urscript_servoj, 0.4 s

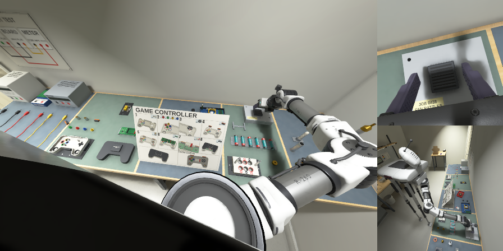R joints 57 95 -110 73 -79 40 1, 926 -205 87, 52 12 -84, 22 -97 -1, 67. Torso joints 676. Base. Head 21 54. Camera 239 26 659, 56 21 -80, 35 -94 0
servoj([0.9863, 1.6634, -1.9217, 1.2747, -1.3783, 0.6994, 0.0221])
rq_move(99)
set_torso([0.676])
set_base([0.000, 0.000, 0.0000])
set_head([0.3580, 0.9342])

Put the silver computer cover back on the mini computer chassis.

servoj([0.9787, 1.6511, -1.9306, 1.2649, -1.3873, 0.6881, 0.0249])
